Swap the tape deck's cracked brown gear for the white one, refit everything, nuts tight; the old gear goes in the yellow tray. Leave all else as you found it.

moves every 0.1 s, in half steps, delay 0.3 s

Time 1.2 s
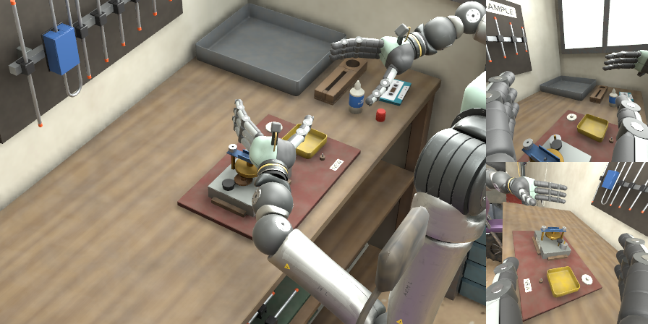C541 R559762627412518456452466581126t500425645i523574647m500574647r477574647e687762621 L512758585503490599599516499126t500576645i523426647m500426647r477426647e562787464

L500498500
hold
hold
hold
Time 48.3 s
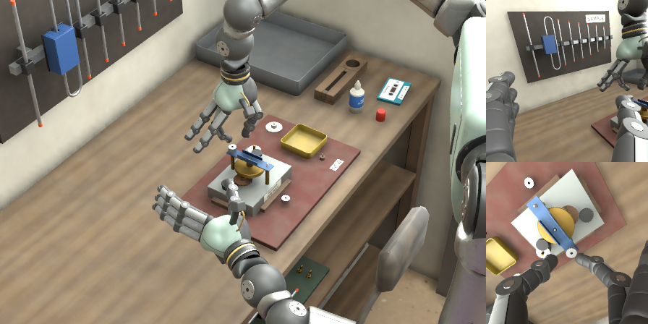C541 R492776593501600500408500462022t500479645i523599632m500519646r477601631e551677630 L475757524449486585582524553126t500576645i523426647m500426647r477426647e581788448

R502498499500500500500
R502498500
hold
hold
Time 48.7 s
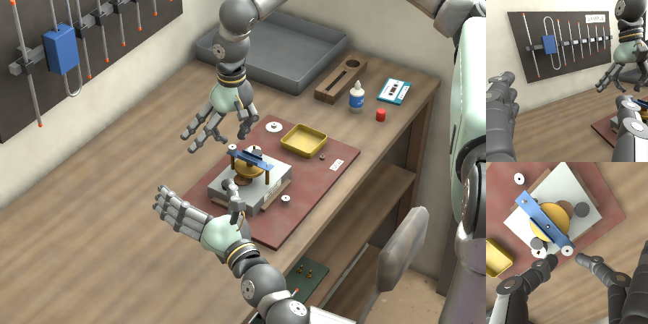C541 R491777594500600500406500465022t500479645i523600632m500519646r477601631e550679630 L475757524449486585582524553126t500576645i523426647m500426647r477426647e582789448

R503506497
R503514497
R502520499
R500520498
R502520499
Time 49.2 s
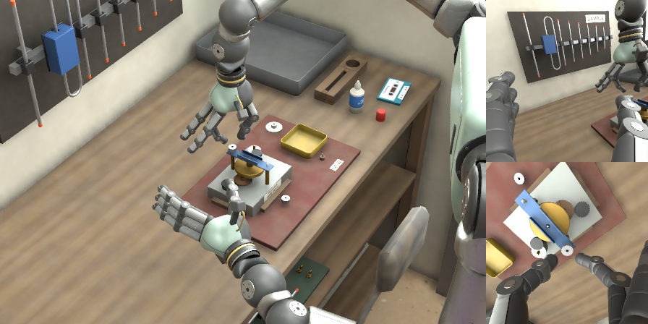C541 R491778594500600500406500465022t500479645i523600632m500519646r477601631e550679630 L475757524449486585582524553126t500576645i523426647m500426647r477426647e581789448

R502516500
R502508500
hold
hold
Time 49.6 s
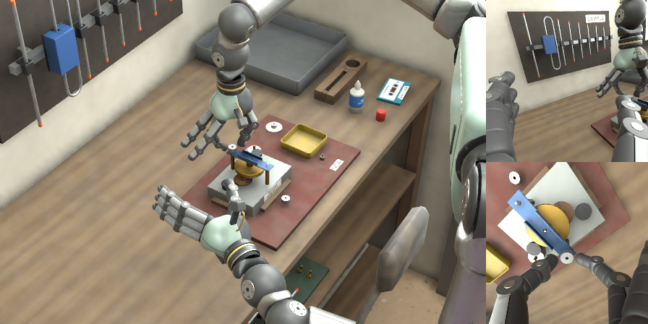C541 R491783593500600500406500465022t500479645i523600632m500519646r477601631e548682630 L475757524449487585582524553126t500576645i523426647m500426647r477426647e581789448

Rt500503500i500503497m500499501r500502498
Rt500506500m500496501
hold
Rt500506500m500494500r500502498
Rm500493499
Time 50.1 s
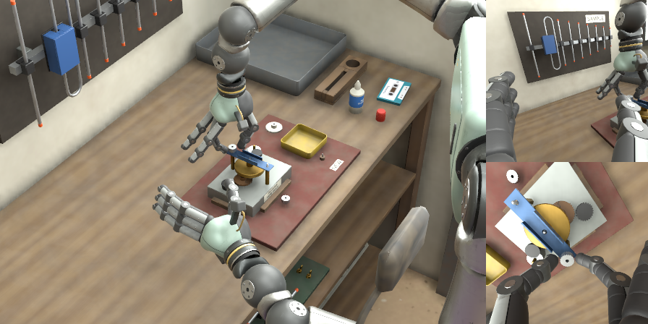C541 R491784593500600500406500465019t500481645i523599632m500518647r477601631e548682630 L475757524449486585582524553126t500576645i523426647m500426647r477426647e581789448

Rt500506498i500503497m500491497r500501499
Rt500514494i500501499m500479490r500499501
Rt500522489i500498502m500468482r500496503
R502500499500494500500t500523488i500495504m500466480r500494505
R502498499500466500500t500523488i500494504m500466480r500493505
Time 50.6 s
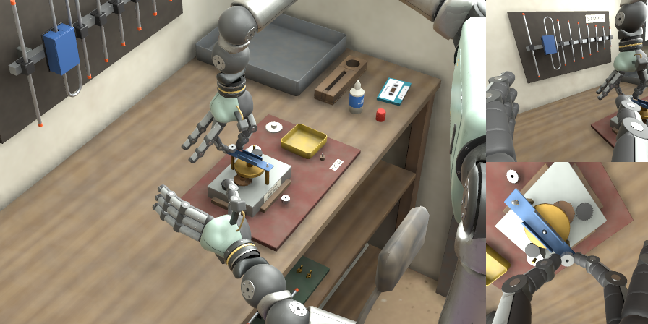C541 R491784593500600500406500465012t500485645i523598633m500514647r477600632e548682630 L475757524449486585582524553126t500576645i523426647m500426647r477426647e581789448

R502498499500436500500i500494504r500494505e496484489
R502498499500422500500i500495503r500494504
R502498499500420500500i500493504r500494504
R502498499500420500500e497498495
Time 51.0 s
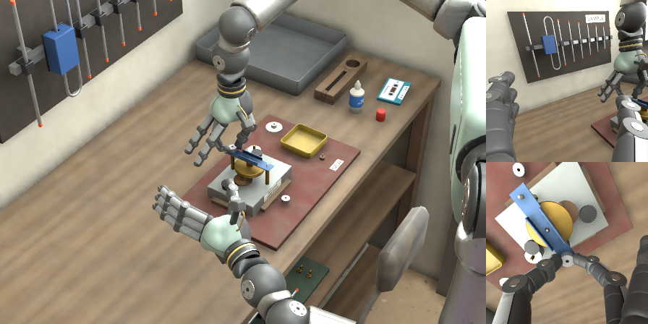C541 R491784593500600500414500449010t500486645i523592638m500514646r477593637e548682629 L475757524449487585582524553126t500576645i523426647m500426647r477426647e581789448

R500498498501420502500i500493504r500496503
R500498498501420502500i500494503r500497502
R502496499500424500500t500517492i500496502m500473487r500498501e496508499
R502498499500452500500t500506498i500501499m500490497r500500499
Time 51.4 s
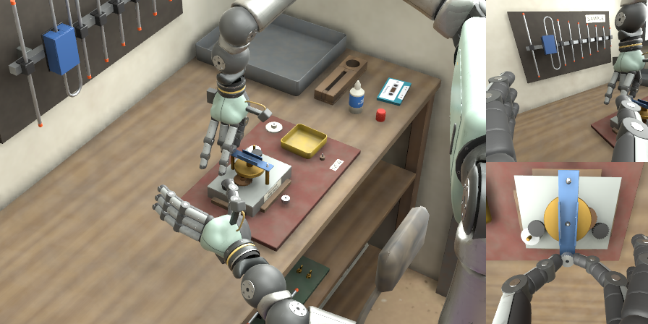C541 R491784593500600500458500409010t500486645i523585641m500514646r477588641e548679628 L475757524449487585582524553126t500576645i523426647m500426647r477426647e581789448

Rt500499500i500504498m500501500r500502499
hold
hold
Rt500500499m500501499
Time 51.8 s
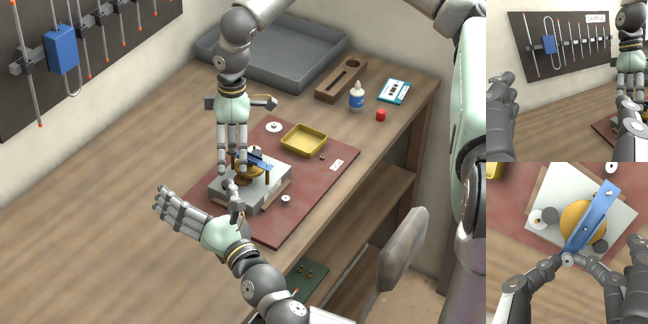C541 R491784593500600500501500400012t500484645i523583643m500514647r477586642e549679629 L475757525449487585582524553126t500576645i523426647m500426647r477426647e581788448

Rt500498500m500502500
Rt500498499m500503500r500501499
R502496499t500501499m500499500
R502488499r500500499
R500480500t500502500i500505497r500506496
R500484500
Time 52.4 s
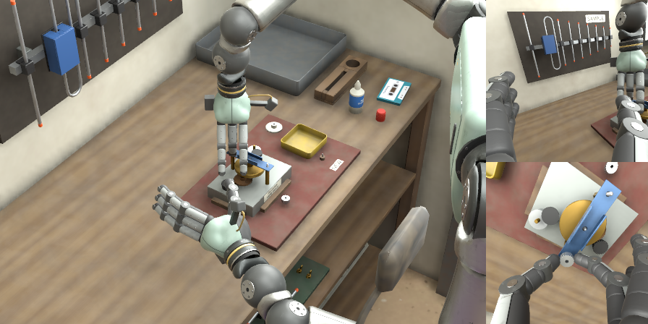C541 R491784593500600500501500400018t500482645i523585642m500517647r477587641e548679629 L475757524449487585582524553126t500576645i523426647m500426647r477426647e581788448

Ri500509494r500509494
Ri500510493r500512491
Rt500499500i500510492
Rt500501500i500509493m500499500r500511491
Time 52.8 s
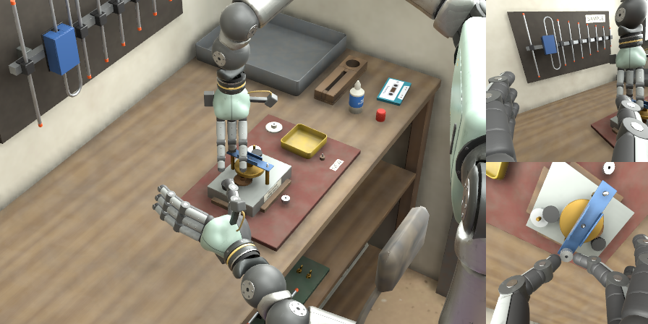C541 R490781593500600500501500400014t500483644i523588640m500515646r477587641e549678629 L475757524449486585582524553126t500576645i523426647m500426647r477426647e581788448

R504502499t500504500m500495500
R504506501500492500500
R502504500500452500500t500504500m500495500
R502502500502412500500t500499500m500498499e496498493
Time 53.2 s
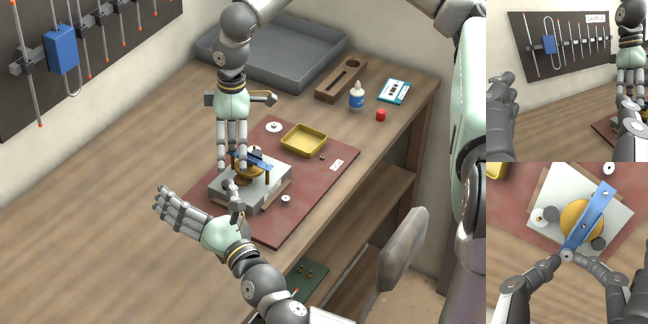C541 R490781593500600500501500400014t500483645i523599632m500515646r477597634e549678629 L475757524449486585582524553126t500576645i523426647m500426647r477426647e581788448

R502502500502392500500t500504498i500499501m500491496r500499501
R502502500500386500500i500497503r500497503e497504497
R502500500500386500500i500496504m500492497r500496503e496506499
R502502500502386500500t500504499r500496503e496508499
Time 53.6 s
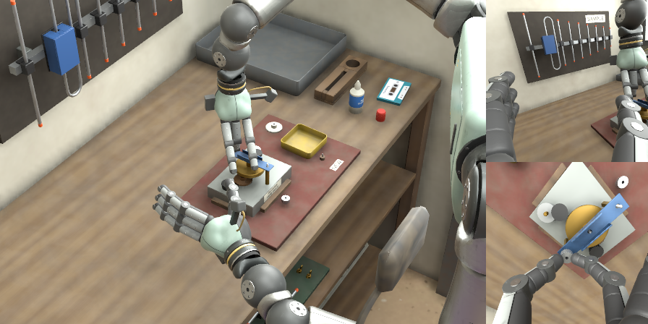C541 R491782593500600500533500406009t500486645i523603629m500513647r477602629e549678628 L475757524449486585582524553126t500576645i523426647m500426647r477426647e581789448

R502502500502386500500t500504499i500496503m500493498r500497503
R500502500500386500500t500504499i500497502m500491497r500494505e497498495
R500502500500386500500t500505498i500498502m500490496r500494505e498508501
R500504500500386502500t500505498i500499500m500489495
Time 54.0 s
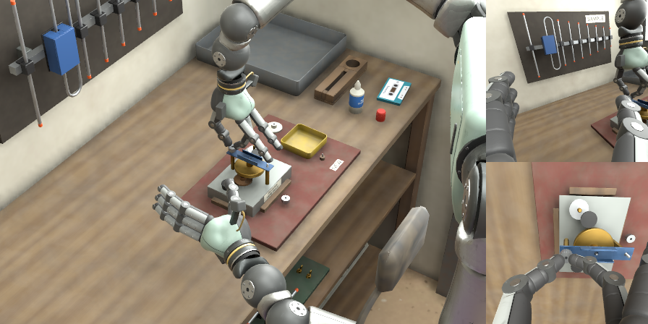C541 R491782593500600500596500472004t500488643i523598633m500509645r477598633e549677628 L475757524449486585582524553126t500576645i523426647m500426647r477426647e581789448

R500504500500388502500t500505498i500500499m500488495r500498501e498504500
R500504498502386500500i500499501m500487494e497504497
R500504498502386500500t500506498i500493504m500486494r500499500e497504497
R500504498500386500500t500507497i500493504m500484493
